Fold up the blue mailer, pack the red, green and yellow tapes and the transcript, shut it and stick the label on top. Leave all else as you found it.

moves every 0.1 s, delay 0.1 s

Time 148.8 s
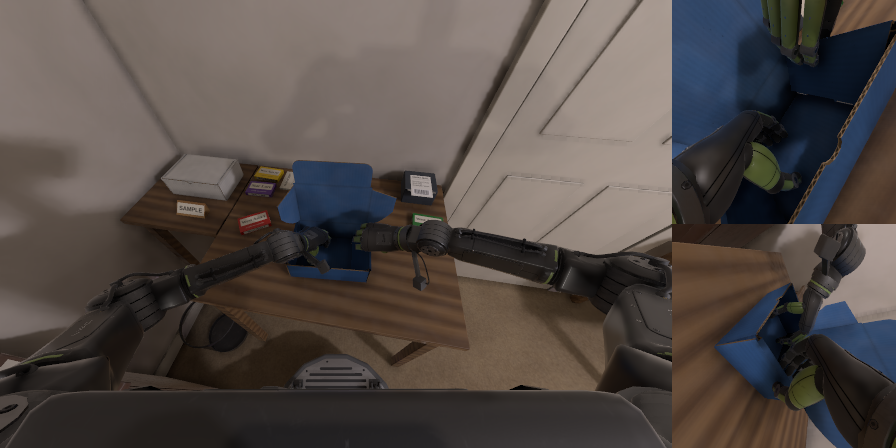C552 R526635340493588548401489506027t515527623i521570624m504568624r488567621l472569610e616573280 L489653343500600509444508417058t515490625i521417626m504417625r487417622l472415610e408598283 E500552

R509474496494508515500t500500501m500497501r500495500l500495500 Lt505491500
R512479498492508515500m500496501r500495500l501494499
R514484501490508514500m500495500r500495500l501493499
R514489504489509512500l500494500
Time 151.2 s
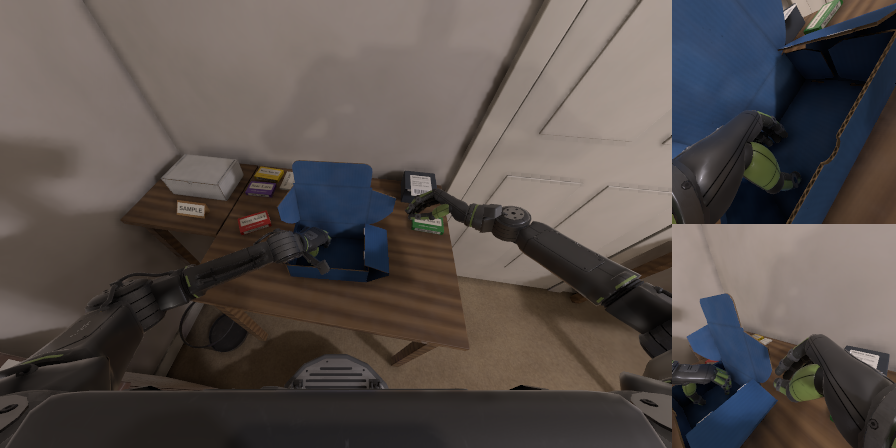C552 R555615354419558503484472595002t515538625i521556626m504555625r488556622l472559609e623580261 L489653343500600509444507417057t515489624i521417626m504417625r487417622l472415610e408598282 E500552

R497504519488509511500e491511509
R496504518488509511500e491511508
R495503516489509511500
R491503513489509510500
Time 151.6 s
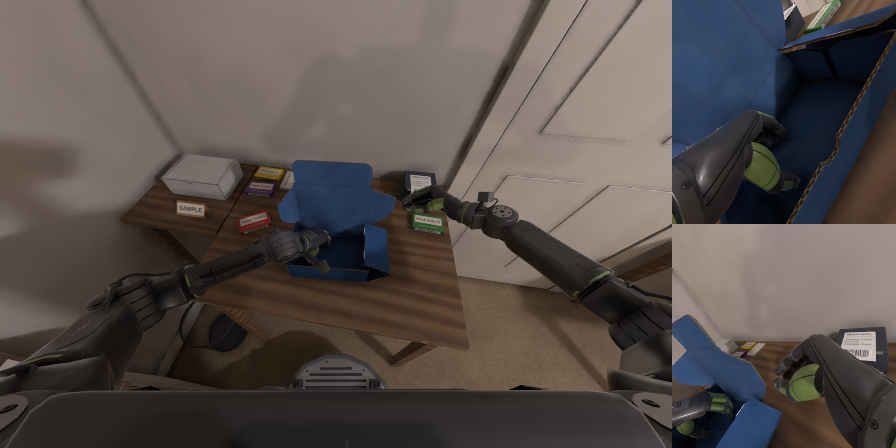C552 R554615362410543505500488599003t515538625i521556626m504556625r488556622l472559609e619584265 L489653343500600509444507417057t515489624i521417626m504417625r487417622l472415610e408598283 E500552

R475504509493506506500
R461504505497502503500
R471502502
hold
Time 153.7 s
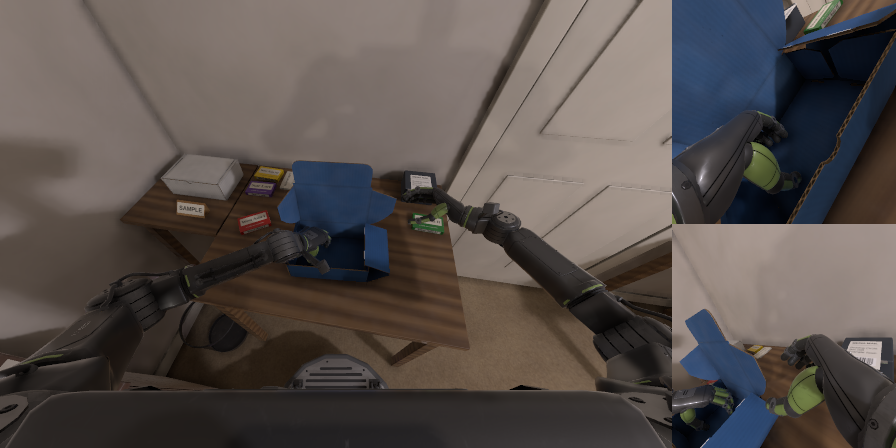C552 R555615357411546504489469594063t515508625i521586626m504586625r487586622l473588609e616591260 L489653343500600509444507417057t515489624i521417626m504417625r487417622l472415610e408598283 E500552

R500498485514491493500
R500499485514491493500
R499499486514491493500
R498500488514491494500
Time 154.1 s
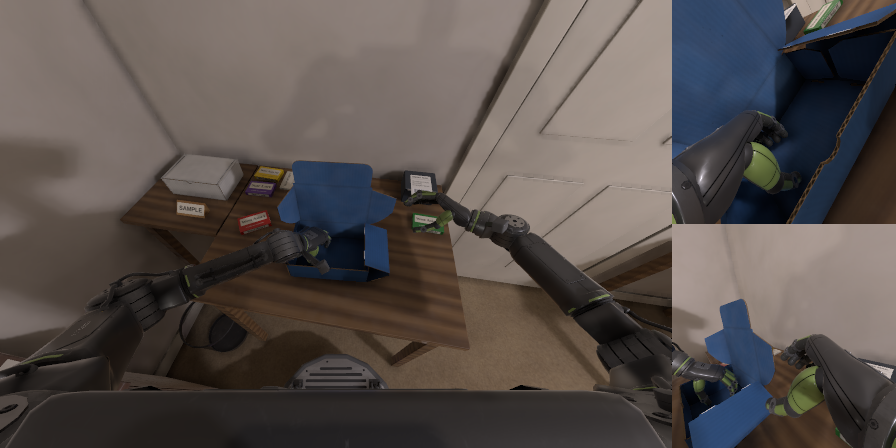C552 R556615350416554503474453584063t515508625i521586626m504586625r487586622l473588609e617592258 L489653343500600509444507417057t515489624i521417626m504417625r487417622l472415610e408598283 E500552

R497502488514491494500t500499500i500501500m500501500r500501500 Lt507490501
R496503490513491493500
R494504491513491493500
R493505492514491493500
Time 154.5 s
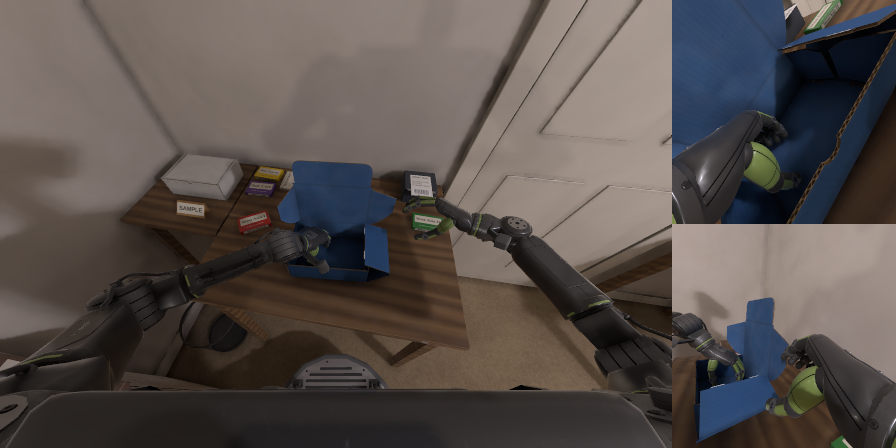C552 R555616345421562505458441568064t515507625i521586626m504586625r487586622l473588609e616594256 L489652343500600509444507417057t515489625i521417626m504417625r487417622l472415610e407598283 E500552

R492507493514491493500
R491507495514491494500
R490509496514491494500e495503506 Lt506489500
R488510497514491493500
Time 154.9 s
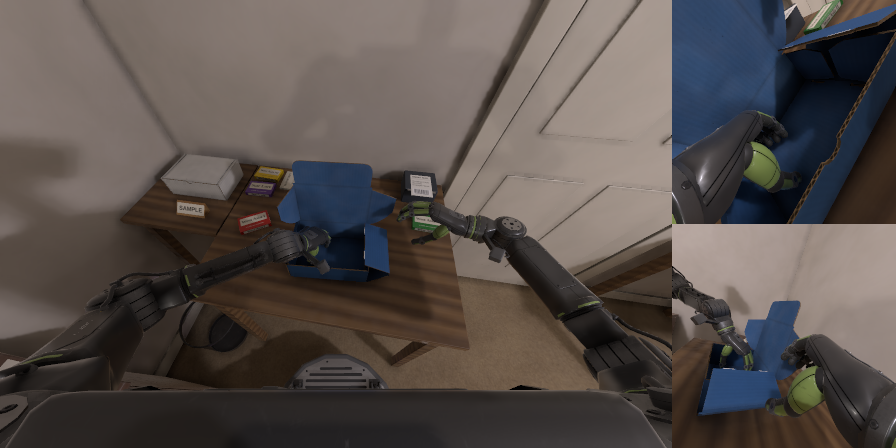C552 R551620341428569510441432544065t515507625i521587626m504587625r487587622l473588609e613596257 L489653343500600509444507417057t515489625i521417626m504417625r487417622l472415610e408598283 E500552

R488510498514491493500 Lt506490499
R488511498513491493500
R487511498513491493500
R487512498514491493500
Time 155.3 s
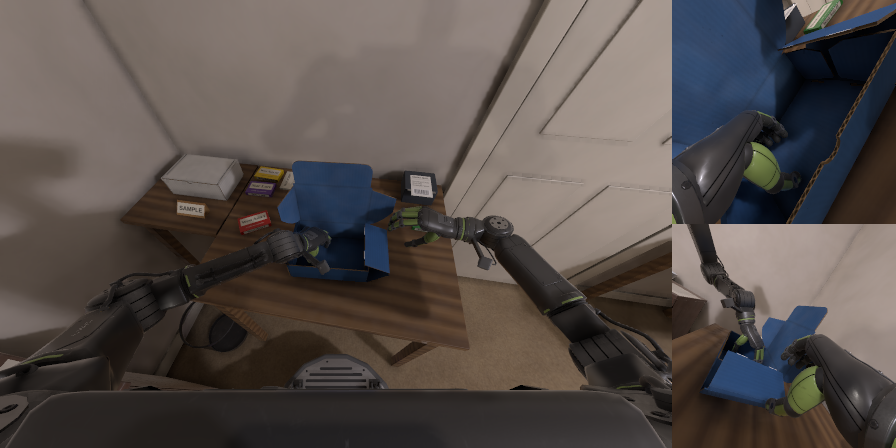C552 R546625340434574515429432520065t515507625i521587626m504587625r487587622l473588609e610599260 L489653343500600509444507417057t515489624i521417626m504417625r487417622l472415610e408598283 E500552

R489513499513492494500t500504500i500496500m500495500r500496500l500496500
R488517501510493498500
R487521503506493502500i500496500
R487524504504494504500i500499500m500499500
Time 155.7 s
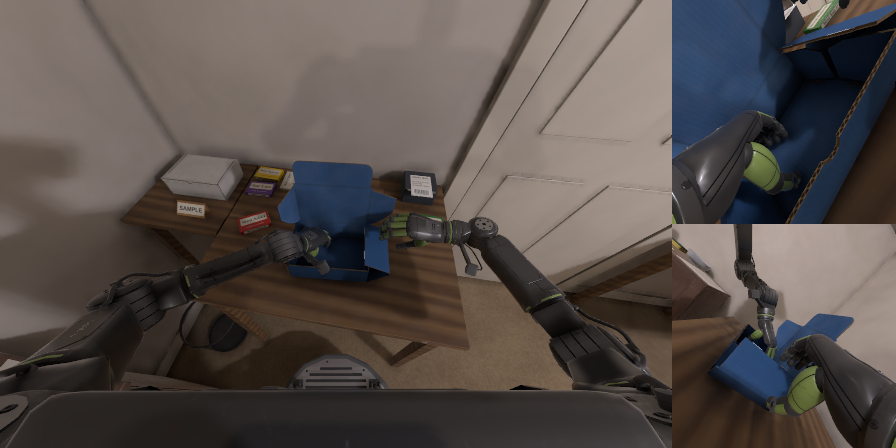C552 R541632340435574520425434503058t515510625i521583626m504582625r487583622l473584609e607601262 L489653343500600509444507417057t515489624i521417626m504417625r487417622l472415610e408598283 E500552

R487522505504495503500t500507500i500497500m500498500r500496500l500497500
R484510506505498497500t500504500i500496500m500497500 Lt507490501
R480496507508501491500t500501500i500499500m500499500l500498500
R479492506508502489500t500505499i500496499m500497499r500495500l500495500e506495501
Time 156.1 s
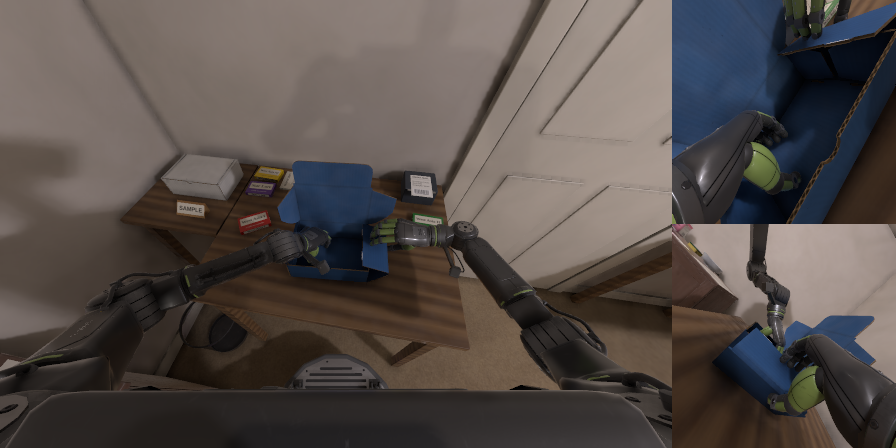C552 R534638342435573522425434493051t515514625i521580626m504580625r487580622l473581609e599605266 L489653343500600509444507417057t515490624i521417626m504417625r487417622l472415610e408598282 E500552

R480494505506503490500t500513498i500494499m500496499l500496500e506495502
R486499504505503491500t501517497i500492499m500495499
R493503503504503492500t500513498
R496504502503503492500t500512498i500492499m500494500r500494500l500494500
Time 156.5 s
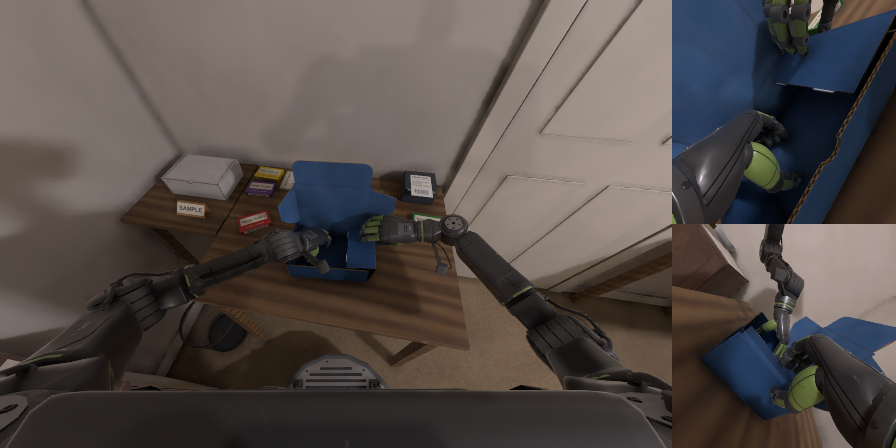C552 R528637344448579531415448491034t516525623i521573625m504575624r487575622l473577609e601604267 L489653343500600509444507417057t515489625i521417626m504417625r487417622l472415610e408598283 E500552

R496505502502503491500t499493502i500502501m500497501r500497500l500497500
R496505502502503490500t499496502i500500501m500502501r500496500l500496500
R496505502501504490500t500499500i500499500m500503500
R496505501501504489500t500504499
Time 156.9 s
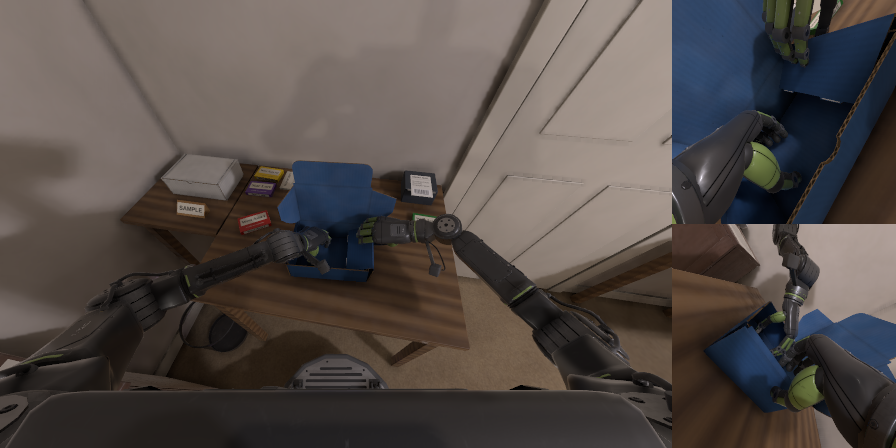C552 R527639345463585537408462495034t515525624i521573625m504574625r487570622l473572609e603601268 L489653343500600509444507417057t515489625i521417626m504417625r487417622l472415610e408598283 E500552

R497506501501504489500t500506499i500496500m500498500r500497500l500497500 Lt506490500
R498505501i500496500l500498500
hold
Rt500501500m500498500r500499500l500498500
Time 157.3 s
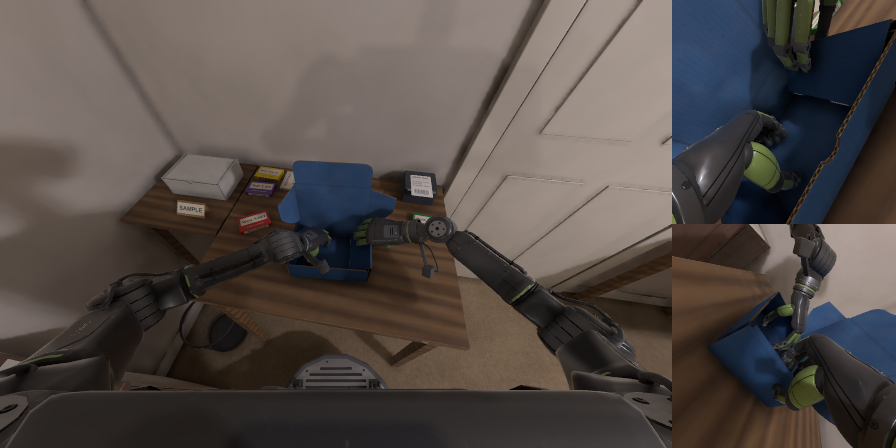C552 R526640345472588539404471498028t515529623i521571625m504573625r488568622l473570609e604600269 L489653343500600509444507417057t515489625i521417626m504417625r487417622l472415610e408598283 E500552

Rr500499500
R500501502500500499500t500500501i500498500l500499500 Lt506490499
R498504502499501496500t500501500i500499500m500501500l500501500
R497506502499503493500m500499500
R496508501499504492500m500498500 Lt506491500
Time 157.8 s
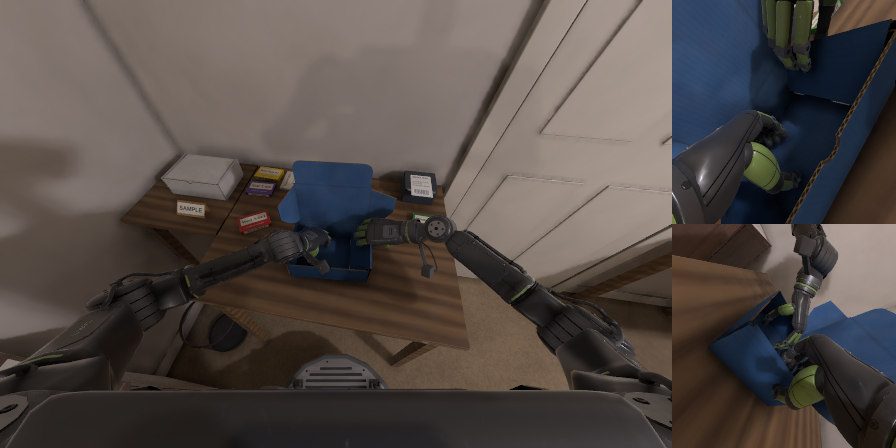C552 R526641345475589539404473498027t515529624i521570625m504571625r488567622l472569609e604599270 L489653343500600509444507417057t515489624i521417626m504417625r487417622l472415610e408598283 E500552

R496508501499503492500t500498500i499500500m500496500r500501500
R497507502500502494500t500503500i500497500m501500500r500499500l500498500
R499508502500502496500t501511498i500494499m500499500
R500509501499501496500t502517495i500491498m500498499 Lt506491501
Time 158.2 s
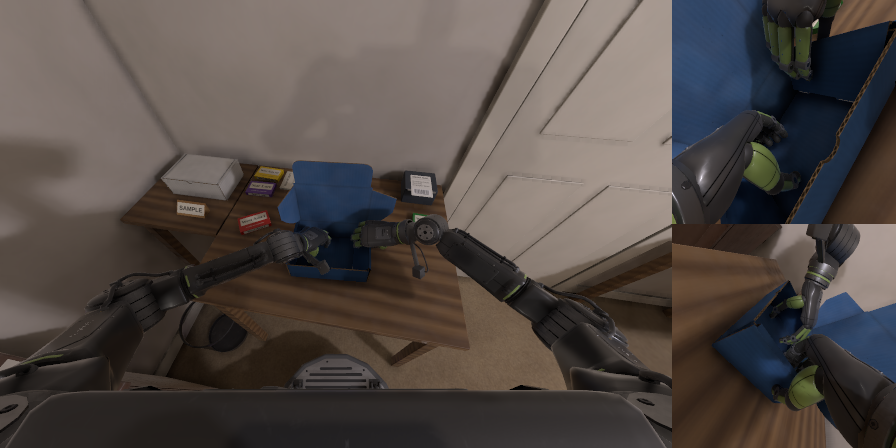C552 R525644346488591539401485504026t515528624i521570625m504569625r488566622l472569609e603599272 L489653343500600509444507417057t515489624i521417626m504417625r487417622l472415610e408598282 E500552

R499509501499501497500m500498499e498499503
R499509501t503513496i500494498m500497499r500498500l500498500
R499509500i500496499
R498509500500499501500t503509498
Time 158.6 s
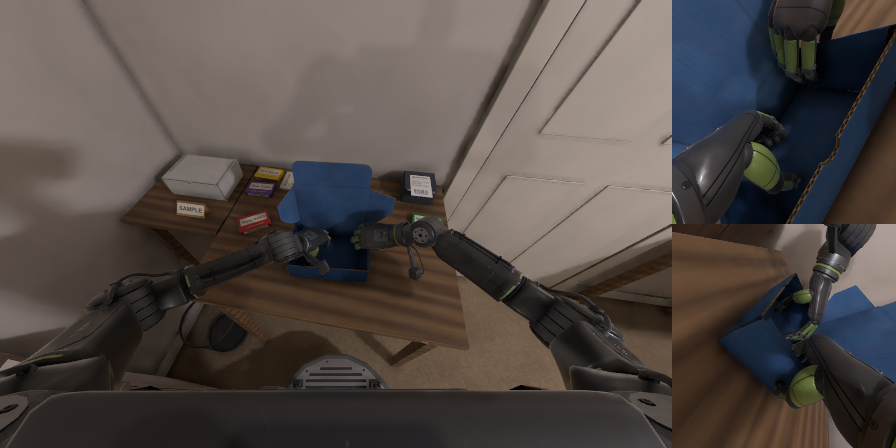C552 R526647346491592539401489505014t514536622i521563624m504567624r488565622l472567609e602599273 L489653343500600509444508417057t515490624i521417626m504417625r487417622l472415610e407598283 E500552

R498508500
R498506500t502509498i500497500m500499500r500499500l500499500 Lt507490501
hold
Rm500499500r500499500l500499500
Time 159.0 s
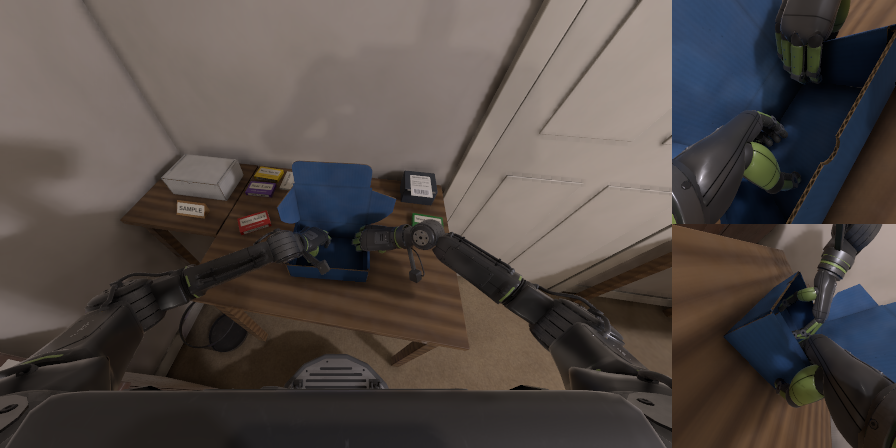C552 R526650346491592539401488505010t514538622i521561624m504565624r488564622l472566609e602600272 L489653343500600509444507417057t515490624i521417626m504417625r487417622l472415610e408598283 E500552

Rt503509497i500497499m500498500r500498500l500498500
Rt503512496i500496499m500498500 Lt508490500
R498504500t504522491i499491497m500495499
R499505500499499501500t505526488i499489496m500495498 Lt508490499
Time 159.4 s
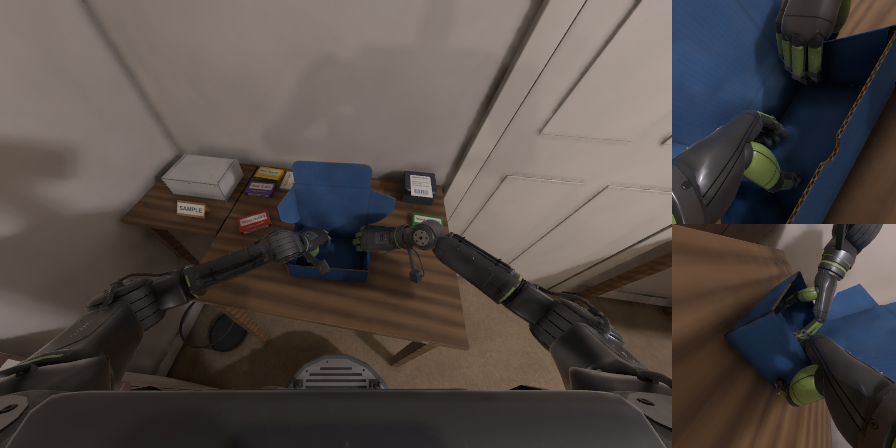C552 R526650346491592539401488505007t514539622i521559623m504563624r488562622l472564609e602600272 L489653343500600509444507417057t515489625i521417626m504417625r487417622l472415610e407598283 E500552

R499504500t505525488i500488496m500495498r500499500l500499500
Ri500486495r500498500
Rr500494498 Lt508491500
Rm500495499
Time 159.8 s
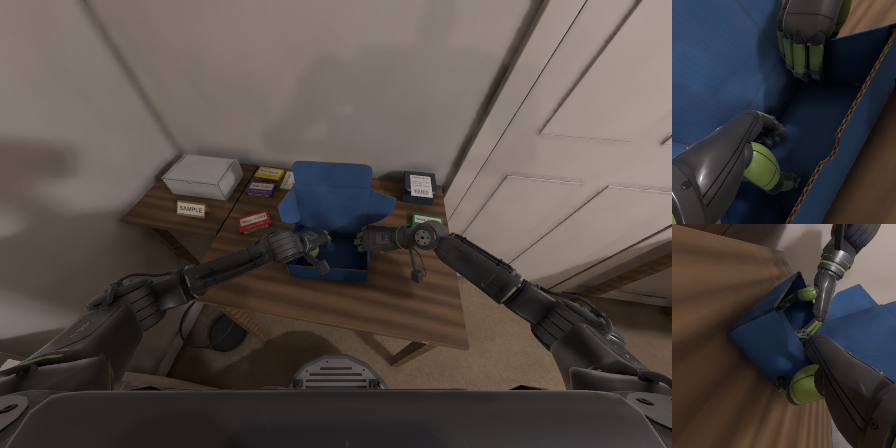C552 R527650346490592539401487504004t514542621i521560624m504561623r487561622l472563609e602599272 L489653343500600509444507417057t515489624i521417626m504417625r487417622l472415610e408598283 E500552

Rl500499500
hold
R497504500501500500500
R497505500506500500500
R497505499511500499500
R497506498514500499500
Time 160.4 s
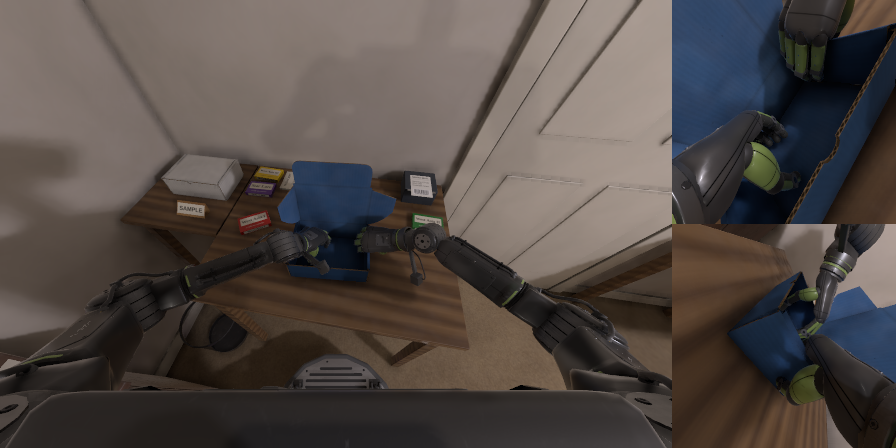C552 R527650346490589545401487504003t514541621i521559624m504560624r487560622l472563609e603600270 L489653343500600509444507417057t515489624i521417626m504417625r487417622l472415610e408598283 E500552

R497506499513500499500t506523489i499487495m501496497r501495498l500498500
R497508499508500499500 Lt508491501
R498511500
Rt504525487i500487495m500496498l501499500
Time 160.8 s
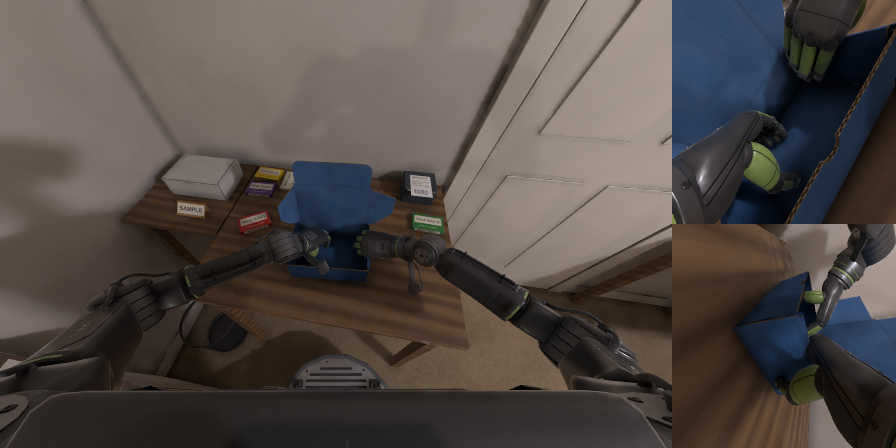C552 R527650346492582557401488503004t515541622i520559624m505560623r487560622l472562609e604602266 L489653343500600509444508417057t515489624i521417626m504417625r487417622l472415610e407598283 E500552

hold
R498511500502499499500 Lt508492500
hold
hold
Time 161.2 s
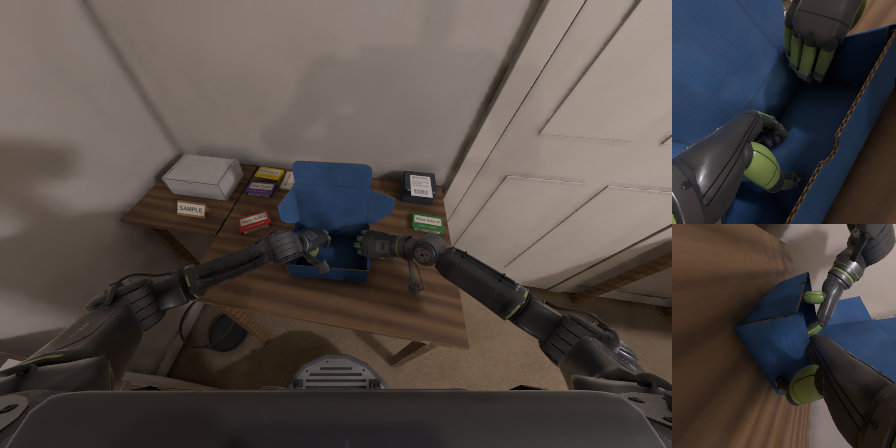C552 R527650346491582557401488502003t515541621i521559624m504560623r488560622l472562610e604601266 L489653343500600509444508417057t515489625i521417626m504417625r487417622l472415610e407598283 E500552

R498512500
R498513500
hold
hold
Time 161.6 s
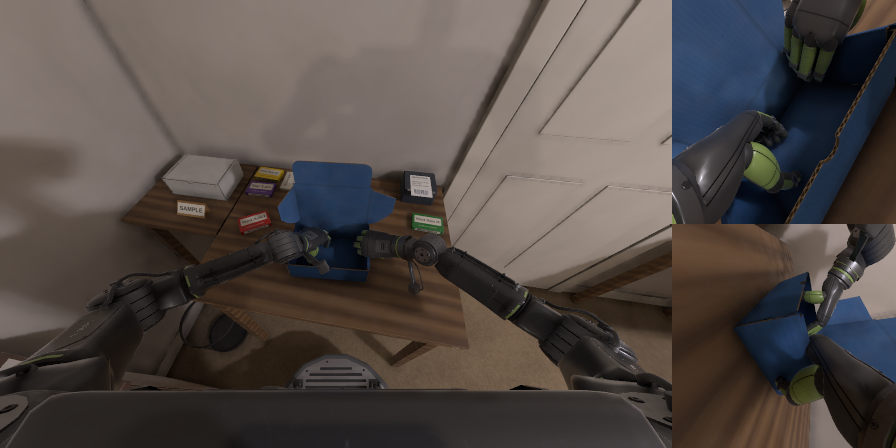C552 R527650346491582557401488502003t515541621i521559624m504560623r488560622l472562610e604601266 L489653344500600509444508417056t515489625i521417626m504417625r487417622l472415610e408598283 E500552

Rt503519491i500490496m500497499r500497499 Lt508493500
Rt501507498i500497499m500499500r500499500l500499500
Rt500499500i500501500m500501500r500501500l500501500
R498513499t500498500i500503500m500503500r500503500l500503500
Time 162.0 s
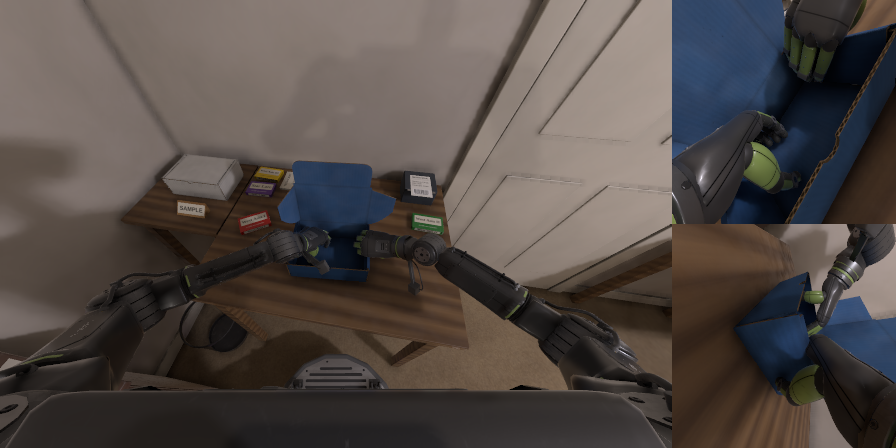C552 R527650346491582557401488502006t514539622i521560624m504561623r487561622l472562610e604601266 L489653344500600509444508417057t515489624i521417626m504417625r487417622l472415610e408598283 E500552

hold
Rm500499500
Ri500498500
R500512499
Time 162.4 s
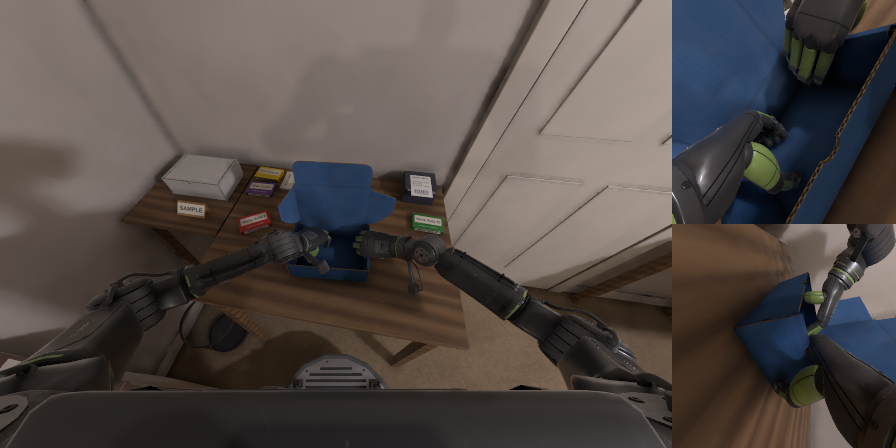C552 R526651346490582557401487502010t514537622i521562624m504561623r487563622l472565610e604601266 L489653343500600509444508417057t515489624i521417626m504417625r487417622l472415610e408598283 E500552

Rt501502499
Rt501503499
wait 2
R500513499t501493502i500500501m500499502r500497500l500497500 Lt507493501
Rr500494500l500494500
Rt501494502i500499501m500498501l500494500
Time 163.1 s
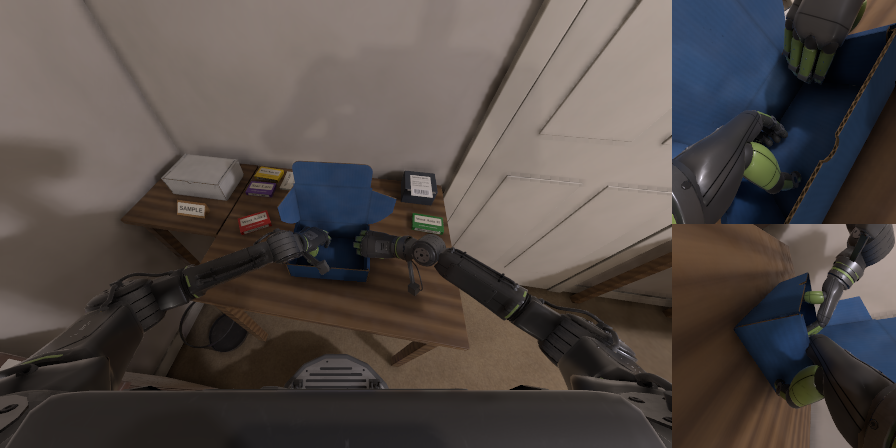C552 R526651346490582556401487502011t514534623i521560624m504560624r487562622l472563610e604601266 L489653343500600509444508417057t515489624i521417626m504417625r487417622l472415610e408598283 E500552

Ri500498501m500496500r500494500l500493499
Ri500497501m500496501r500494500l500498499
Ri500496500m500496500r500500499
Ri500494500m500495500 Lt507494500
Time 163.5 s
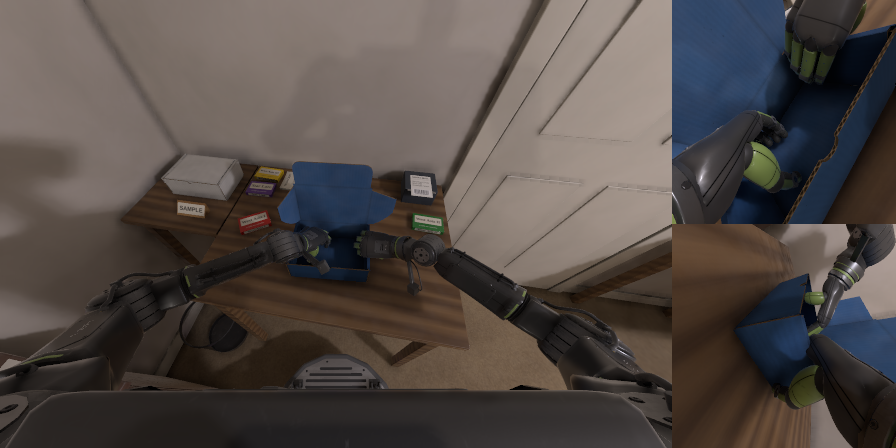C552 R526651346490582556401487501013t515530624i521558626m504557625r487556622l472558609e604602266 L489653343500600509444508417057t515489625i521417626m504417625r487417622l472415610e408598283 E500552

Ri500494500m500497500
Rt500502500i500498500m500499500
R503512500t501514496i499494496m500497497r500499500
Rt503527490i499488493m500494496r501498499
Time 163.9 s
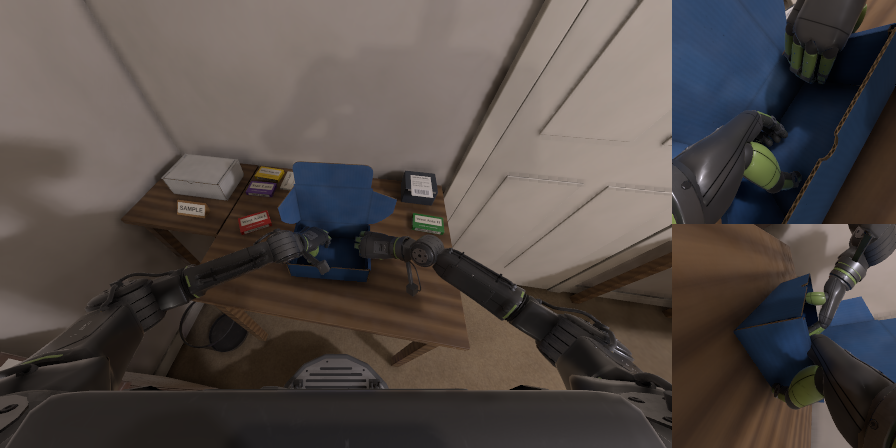C552 R526651346491582556401488502009t515530624i521553626m504554626r487557621l472558609e604602266 L490653343500600509444508417056t516489624i521417626m504417625r487417622l472415610e408598283 E500552

Rt504533485i499484491m500491495r501497499l501499500 Lt506495500
Rm500492496r501497499
Rt504531486i497483493m501491496
Ri494485493 Lt505495501
